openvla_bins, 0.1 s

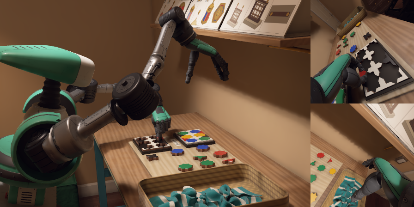R 160 -81 1403, 6 97 22, 98 -11 20, 96, tips 15 -12 123, 21 106 124, 4 106 125, -13 107 122, -28 104 102. L 18 151 1985, 7 97 22, -30 -19 94, 3, tips 15 -35 123, 16 -61 125, 7 -45 62, -10 -43 56, -22 -42 51. Base. Camera 636, -6 -97 -23

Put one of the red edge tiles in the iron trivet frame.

128 128 128 128 128 128 255 128 128 128 128 128 128 128 128 128 128 128 128 128 128 128 128 129 128 128 128 128 0 128 128 128 128 128 128 128 128 128 128 128 128 128 128 128 128 128 128
